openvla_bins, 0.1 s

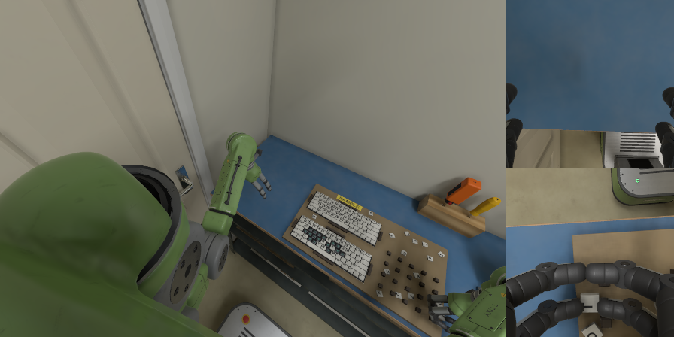R 567 464 593, -14 77 62, -79 -47 41, 0, tips 18 -9 127, 18 4 126, -18 13 131, -18 -14 131. L -5 62 811, 12 51 85, 81 44 -38, 126, tips 18 74 147, 18 -74 147, -18 -74 147, -18 74 147. Base. Camera 786, 0 -66 -75

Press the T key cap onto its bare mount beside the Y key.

118 118 130 128 118 116 11 128 128 128 128 129 129 128 129 129 128 127 129 128 128 128 128 128 128 255 128 128 128 128 128 128 128 128 128 128 128 128 128 128 128
